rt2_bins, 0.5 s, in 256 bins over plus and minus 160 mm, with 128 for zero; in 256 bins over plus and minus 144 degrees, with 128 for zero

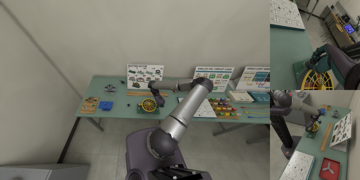R 404 -171 117, 1 -1 -100, -84 -54 0, 21, tips 15 26 124, 24 62 125, 6 63 125, -10 42 56, -22 42 51. Base. Head -10 52. Camera 18 140 902, 61 -11 -79, -17 -99 0

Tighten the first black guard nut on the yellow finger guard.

0 128 128 128 128 128 73 238 128 128 128 128 128 128 128 128 128 128 128 128 128 128 128 128 128 128 128 128
